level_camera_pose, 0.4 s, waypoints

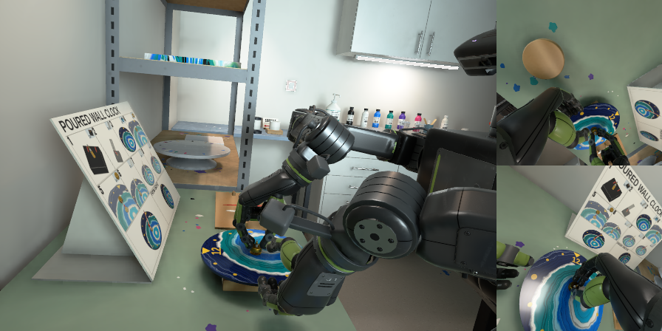R 41 276 560, 1 100 0, -99 1 16, 9, tips 15 34 124, 23 59 125, 6 58 125, -10 40 66, -21 39 60. L 56 254 442, -33 25 91, 8 -95 29, 35, tips 15 -23 124, 21 -72 125, 4 -74 126, -12 -76 122, -27 -80 110. Base. Camera 1181, 2 24 97, 100 -9 0
R510569390501600500401501516009t500500500i500500500m500500500r500500500l500500500 L514564360467525591508405529035t500500500i500500500m500500500r500500500l500500500 B500500500

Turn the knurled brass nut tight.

R510567390500600501422499562000t501508498i500498500m500497499r500500497l500500497
